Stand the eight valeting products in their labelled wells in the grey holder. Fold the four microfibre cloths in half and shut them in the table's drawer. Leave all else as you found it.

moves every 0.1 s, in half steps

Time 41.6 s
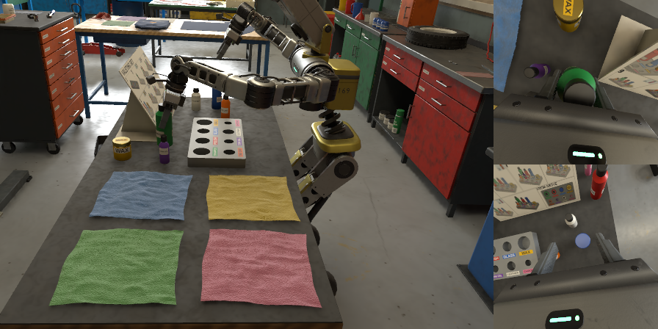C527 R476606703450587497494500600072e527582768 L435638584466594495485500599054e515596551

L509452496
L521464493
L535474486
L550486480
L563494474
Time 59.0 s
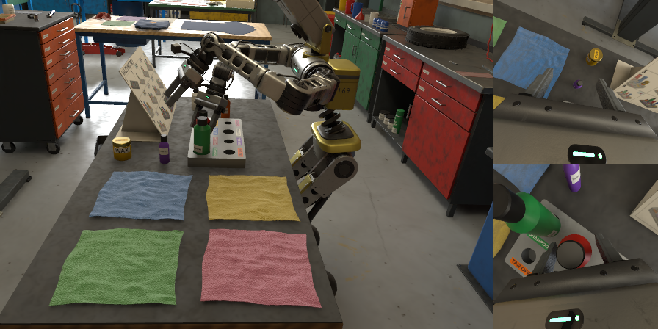C527 R468646590469587461422500563070e498596682 L445608555437577486477500597082e539592532

R505486506
R509474511
R514464516
R515458519
R516454521
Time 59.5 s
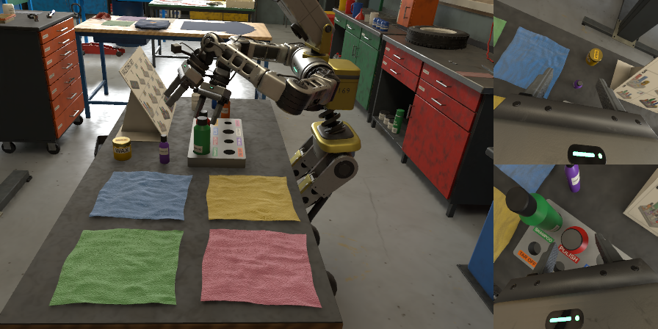C527 R471637594469586461422501563070e497591686 L445607555437577486478500597082e539592532

R517452523
R517456528502502499500
R515462539502506499500
R513470553501508497500
R509476573501512497500
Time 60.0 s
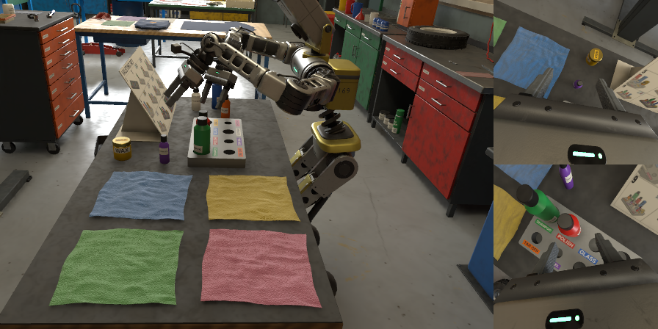C527 R475627603468587462425501566070e496584695 L445608555437577486478500597082e539592532

R507482584503516497500
R508486591505516496500
R507488593505516496500
R507488593503518497500
R507490593502518495500
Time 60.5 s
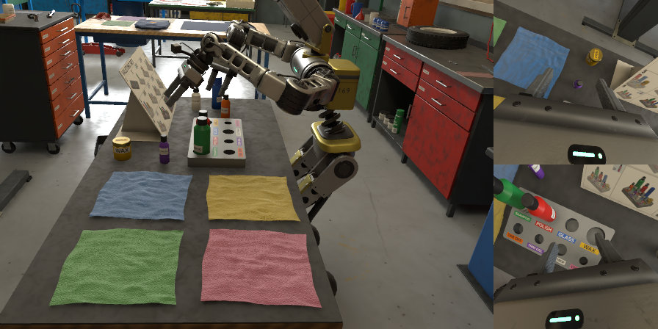C527 R477623630465589470437501578070e496580716 L445608555437577486478500597082e539592532

R508488595504518494500
R508488595505518496500
R509488593505518496500
R509488593505518496500
R507488593505516496500
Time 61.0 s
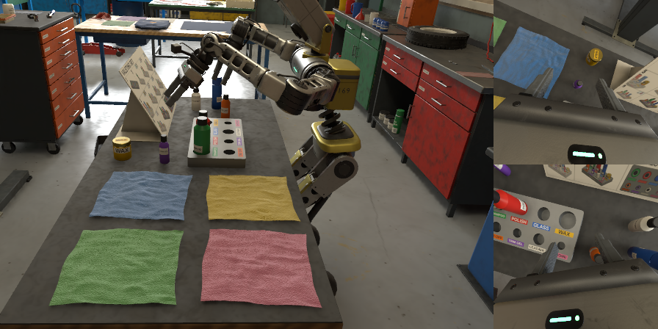C527 R479619655464591479451501587070e502579736 L445608555437577486478500597082e539592532

R507488593503516497500e538496570
R507488593503518497500
R509488593505518496500
R507494589504516494500
R505500585503514497500
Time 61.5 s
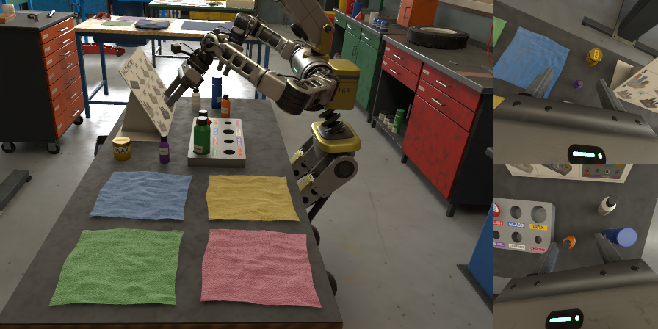C527 R481617680465593487465500594070e513581755 L445608555437577486478500597082e539592532

R502506582501514497500
R500512579501512497500
R501514576503512497500
R501514574503512497500
R497518563501510497500
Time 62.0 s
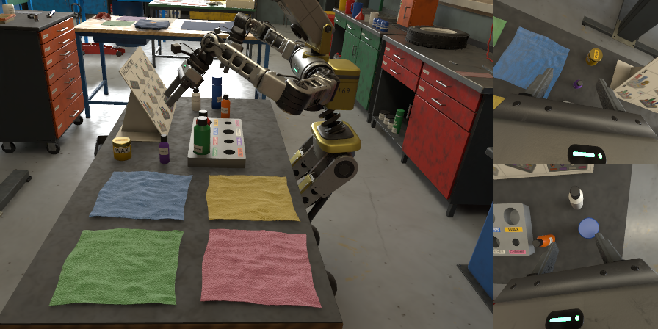C527 R482620701466594492476500597070e526587769 L445607555437577486478500597082e539592532

R495524548501508497500e534518526
R491532528e523508516
R487536510e508510507
R486540502
R486542498
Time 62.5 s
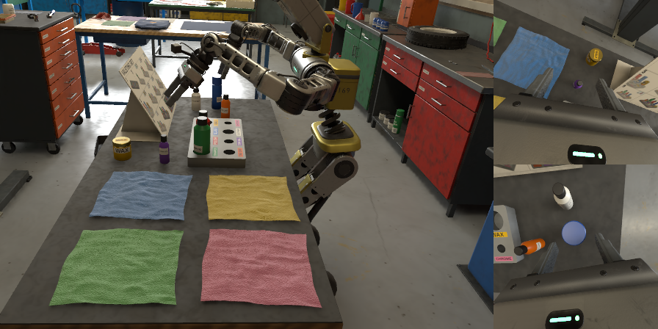C527 R479629706467594493478500598070e531591773 L445607555437577486478500597082e539592532

R485540496
R485540496
R485540496
R486542498
R488538497
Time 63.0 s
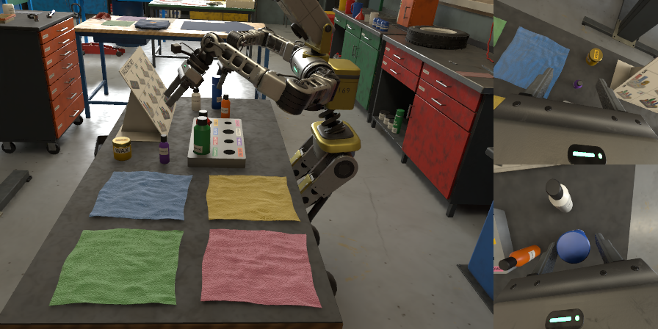C527 R475641705467594493478500598070e529595772 L445608555437577486477500597082e539592532

R488534497
R490524498
R495516498
hold
R500502500
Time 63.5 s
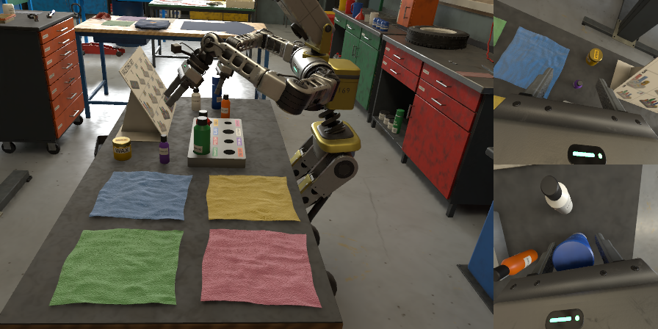C527 R473645705467594493478500598070e527597771 L445607555437577486477500597082e539592532

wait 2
R500500500500500500496
hold
R500500500500500500496
hold
R500500500500500500496
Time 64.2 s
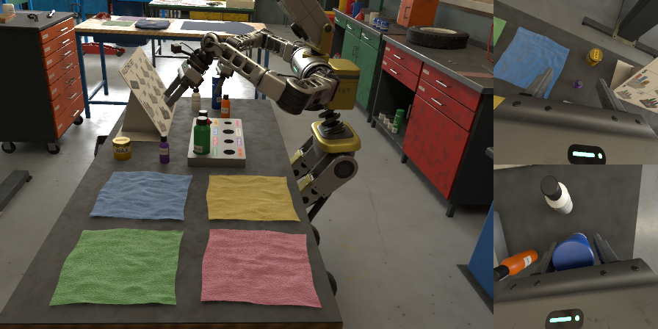C527 R473645705467594493478500598063e527597771 L445607555437577486478500597082e539592532

hold
R500500500500500500496
hold
R500500500500500500496
hold
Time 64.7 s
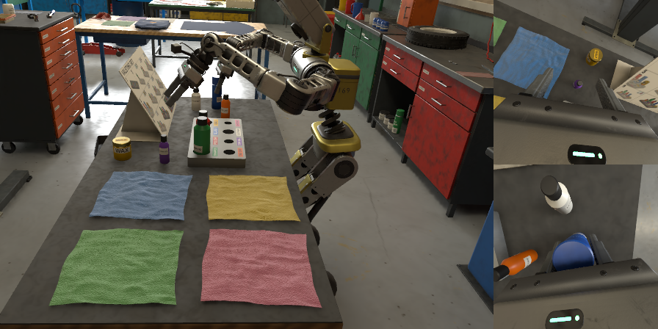C527 R473646705467594493478500598050e527597771 L445607555437577486478500597082e539592532

R500500500500500500496
hold
R500500500500500500496
hold
R500500500500500500496
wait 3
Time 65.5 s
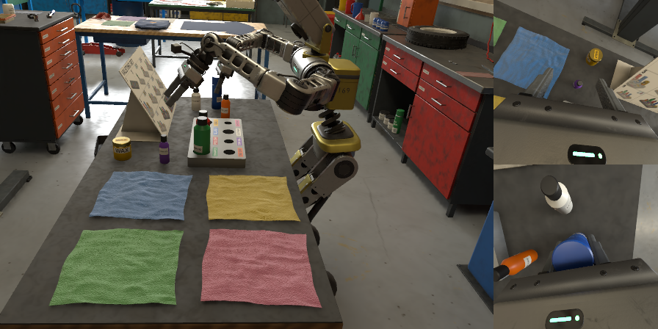C527 R473646705467594493478500598044e527597771 L445607555437577486478500597082e539592532

R500492500
R500484500
R500470500
R500458500
R500448500
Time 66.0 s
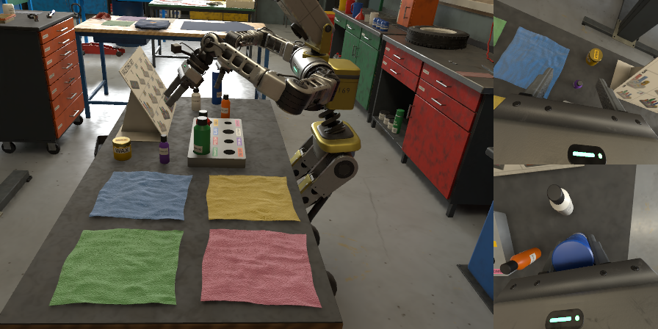C527 R473640705467594493478500598044e527596771 L445607555437577486477500597082e539592532

R500444500
R500444500e501472497
R500444500e498476495
R499446494e491480491
R499452483500498500500e484478485
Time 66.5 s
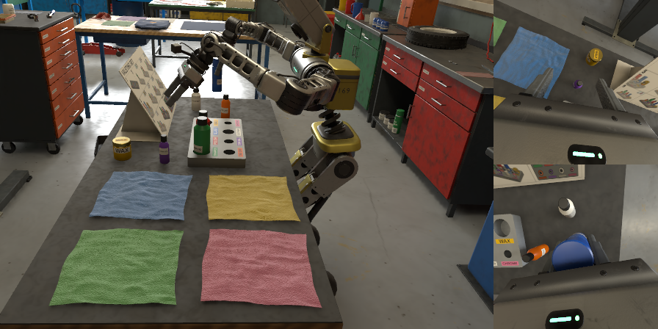C527 R473624704467594493478500598044e526590769 L445607555437577486477500597082e539592532

R494460463500496500500
R492466444500494500500
R490474430500490500500
R490478423500490500500
R490480419498490501500
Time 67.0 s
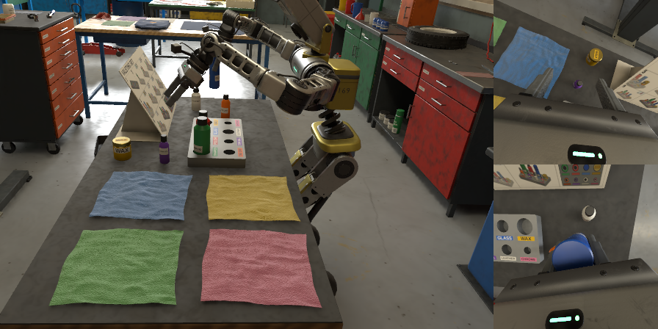C527 R471616689468594491472500596044e515583759 L445607555437577486477500597082e539592532

R489480417499488503500
R492488418500488500505e461478438
R494496417500488500500e466480439
R494504419498488501500e468488438
R496508418498490501500e469494437
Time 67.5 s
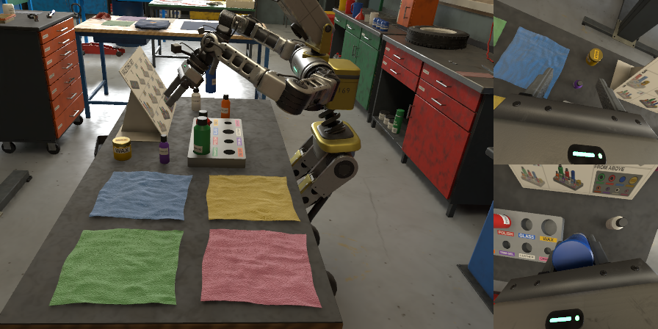C527 R469615665469594487460500592044e505578742 L445607555437577486477500597082e539592532

R498514418500490500500e472496434
R497514416500488500500
R497514416500488500500
R498514418500488500500
R498514418499488503500
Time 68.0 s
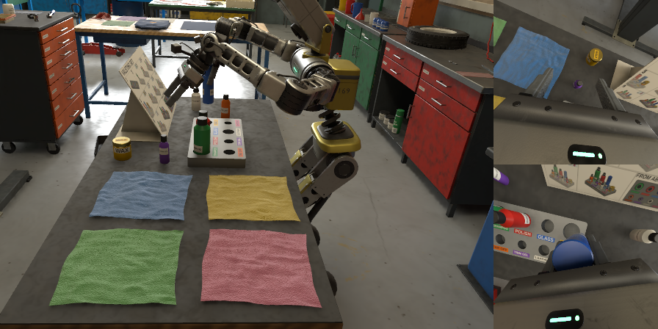C527 R468619642471594484451500587044e498578722 L445607555437577486477500597082e539592532

R496514418499488503500
R496514418500488500500
R498514418500488500500
R498514422498488501500
R499514430498490501500
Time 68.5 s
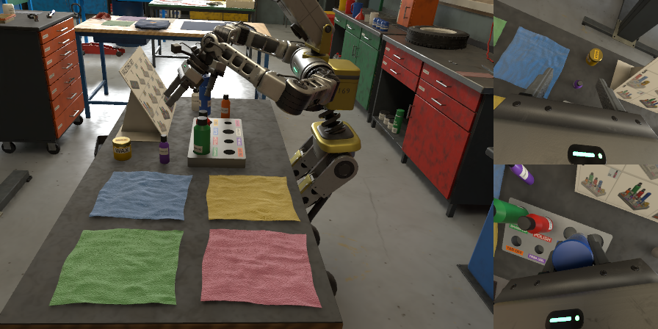C527 R467623620472594480442500581044e496580702 L445608555437577486477500597082e539592532

R499518448500494500500
R498520466500496500500
R499522483
R500524496
R502526499
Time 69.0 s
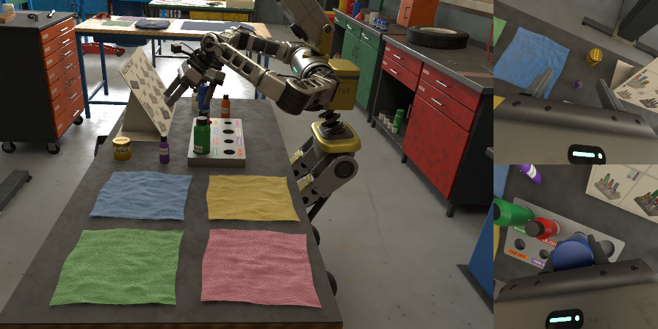C527 R467629613473594480439500580044e496584695 L445607555437577486478500597082e539592532

R500524500
R500522500
R501520502
R501516502
R500510500
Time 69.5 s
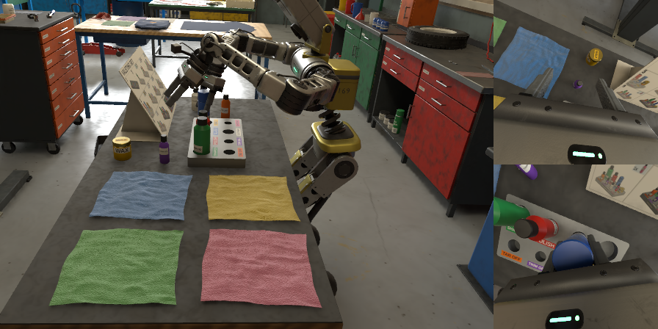C527 R467635613473594480439500580044e495587695 L445608555437577486478500597082e539592532

hold
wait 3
R500500500
R500502500
R502506499
R502508499
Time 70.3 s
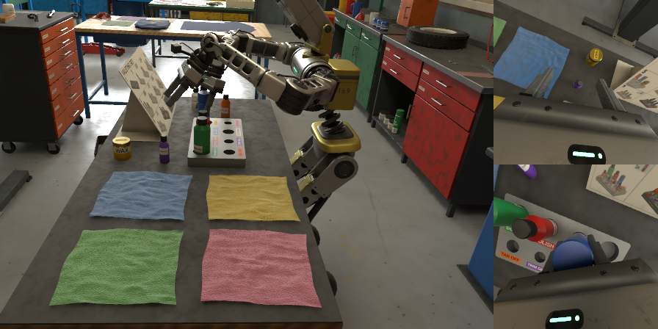C527 R467636613473594480439500580044e495587695 L445608555437577486477500597082e539592532

R500508500
R500508500
R501508502
R501506502
R500504500
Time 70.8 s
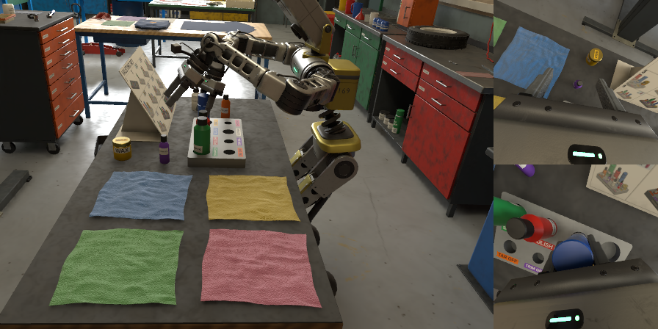C527 R467638613473594480439500580044e495588695 L445608555437577486478500597082e539592532

hold
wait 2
R500500500
R500504500
R500510500
R500514500
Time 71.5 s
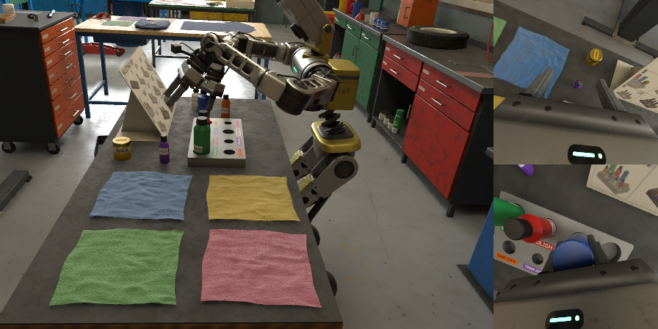C527 R467640613473594480439500580044e495589695 L445608555437577486478500597082e539592532

R500516500
R500516500
R501512502
R501506502
hold
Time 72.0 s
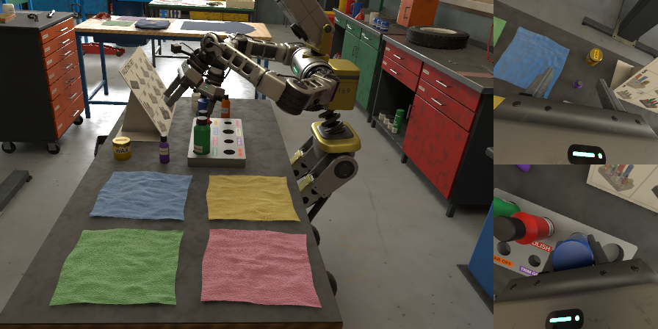C527 R467643613473594479439500580044e494591696 L445607555437577486478500597082e539592532

hold
R500502500500500500522
hold
hold
hold
hold
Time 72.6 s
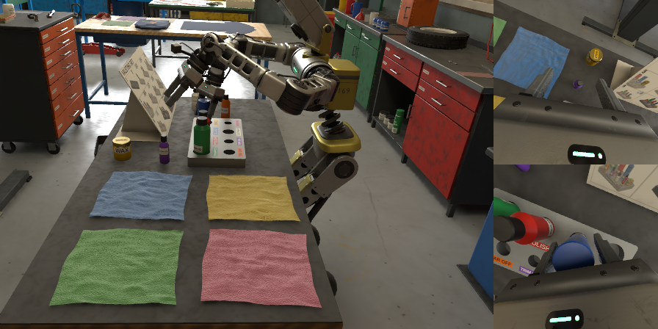C527 R467644613473594479439500580066e494591696 L445608555437577486478500597082e539592532

hold
hold
R503494501 L498502501500500500503
R505484502 L495504502
R509470505 L489508505
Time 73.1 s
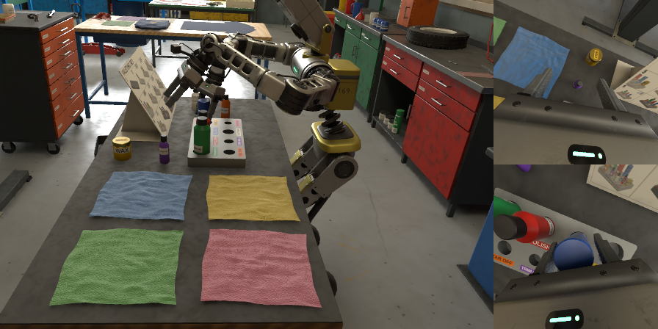C527 R467643613473594479439500580066e495590696 L445608556437577486477500597085e538592532

R511460510 L484512507
R514452511 L477518508
R516448510 L475522509498498501500
R513448514 L472524510
R512452521 L470524511e478496514
